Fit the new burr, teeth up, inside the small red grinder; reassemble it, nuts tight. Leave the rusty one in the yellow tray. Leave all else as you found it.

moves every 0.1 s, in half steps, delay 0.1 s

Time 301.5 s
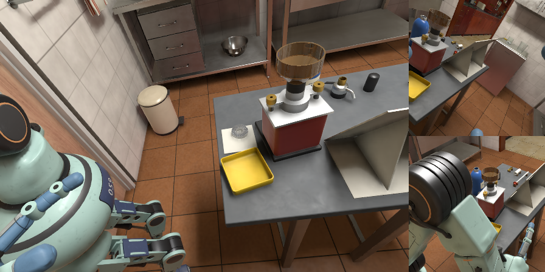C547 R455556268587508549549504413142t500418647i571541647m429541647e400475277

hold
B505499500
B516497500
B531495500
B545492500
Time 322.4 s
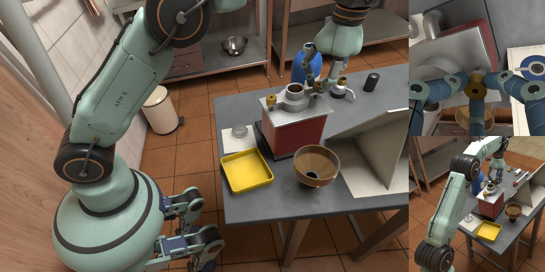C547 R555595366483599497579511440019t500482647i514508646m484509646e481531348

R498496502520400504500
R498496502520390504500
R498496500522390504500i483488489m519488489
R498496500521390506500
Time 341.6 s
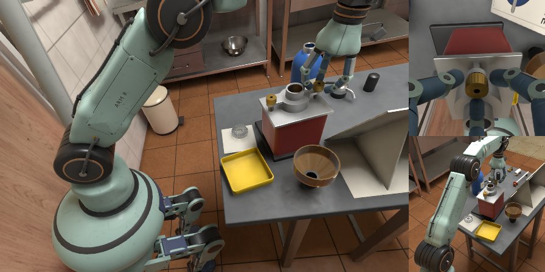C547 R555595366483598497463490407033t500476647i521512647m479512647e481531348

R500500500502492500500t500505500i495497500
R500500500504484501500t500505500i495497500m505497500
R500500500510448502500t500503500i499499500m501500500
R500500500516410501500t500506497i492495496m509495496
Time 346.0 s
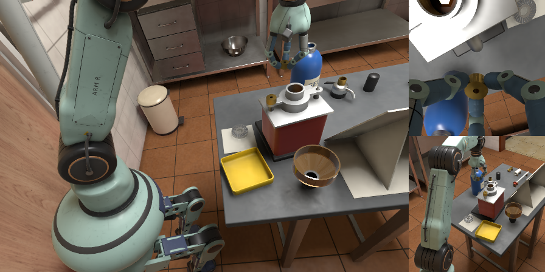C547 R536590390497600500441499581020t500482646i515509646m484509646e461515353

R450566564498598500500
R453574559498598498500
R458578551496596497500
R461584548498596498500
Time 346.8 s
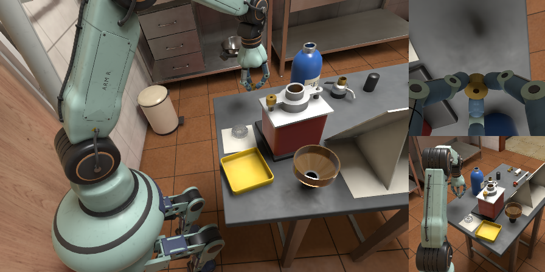C547 R517627414499600499579501561020t500482646i515509646m484509646e462521367

R487568516500560500500
R492548509500538500500
R495532505500518498500
R498518502
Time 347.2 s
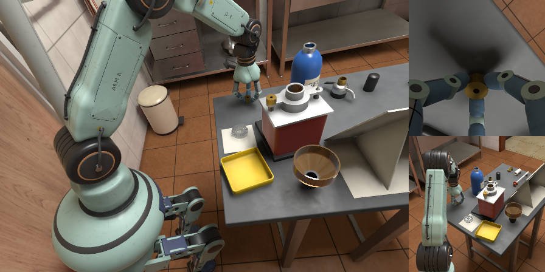C547 R514640418499600499596501528019t500482646i515509646m484509646e465525371

R500510500
hold
R500502498
hold
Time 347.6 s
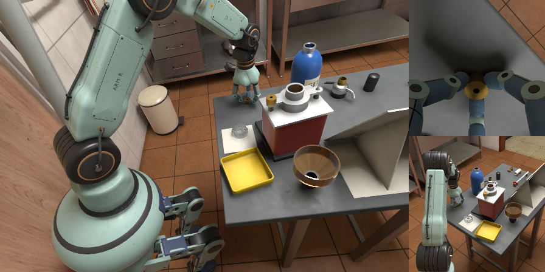C547 R514642418500600500597500526019t500482646i515509646m485509646e465526371

hold
R500500500t500512494i485492492m514492493
R500498500500502500500t500504498i495497498m505497498
Rt500499500i501500500m499500500
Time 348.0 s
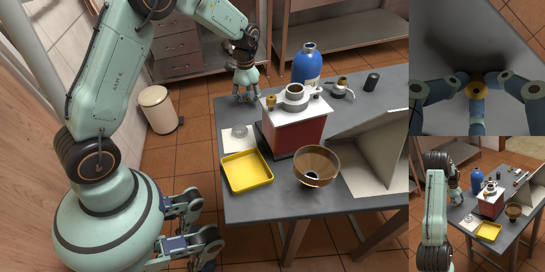C547 R514642418500600500597500526019t500482646i515509646m484509646e465526371

Rt500497500i503502500m498501500
Rt500495500i504502500m496502500
Rt500493500i507504500m494504500
hold
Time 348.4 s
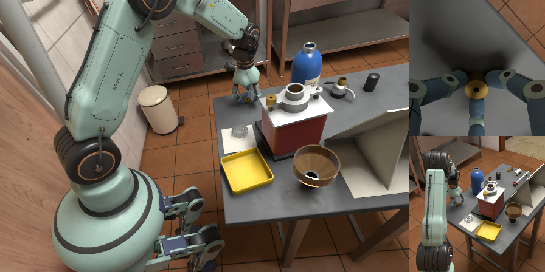C547 R514642418500600500597500525027t500478646i518510647m481511646e465526371

Rt500497500i504502500m497502500
Ri501501500
hold
hold
R500492500
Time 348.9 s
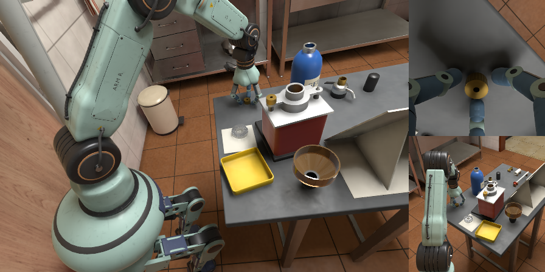C547 R514642418500600500597500525037t500473646i523513647m477513646e465526371

R500482498
R501464494500508500500
R502448488500518500500
R504430478500538498500
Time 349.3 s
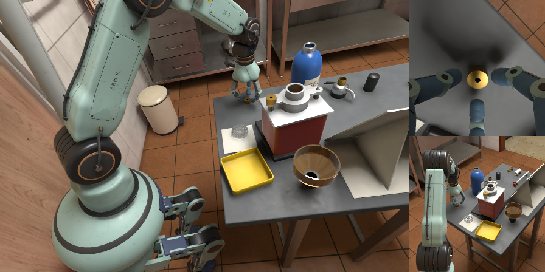C547 R514635417500600500598500519037t500473646i523513647m477513646e463522369

R506418467500558498500
R508412455501574496500
R509412449501584496500
R510416447503588496500
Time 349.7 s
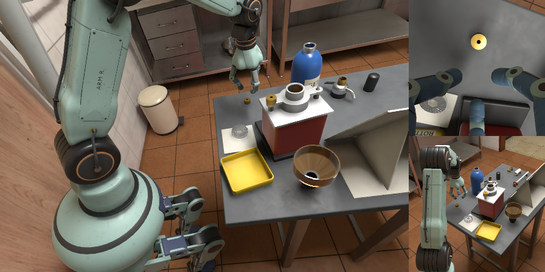C547 R516616408503600501594498466037t500473646i523513647m477513646e455513359

R510418443503590496500
R511420439503590496500
R511422437503590494500
R512426433505590495500
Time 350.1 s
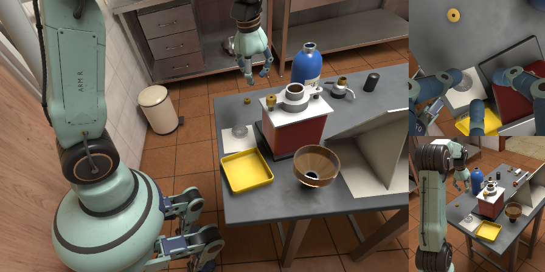C547 R518598394507600502552498414037t500473646i523513647m477513646e447505349

R511432429507590495500
R512442421507590495500
R515454417509588496500
R515472415509584496500
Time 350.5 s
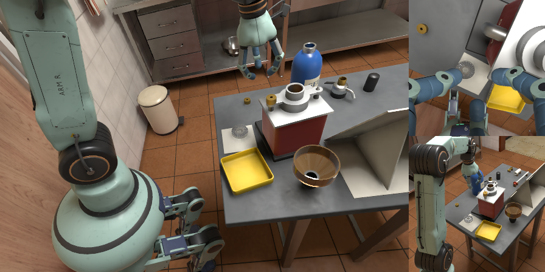C547 R521585377511599503487505401037t500473646i523513647m477513646e438501342

R514490413509582496500
R511510431509564496500
R507524450507546497500
R505526472502526498500
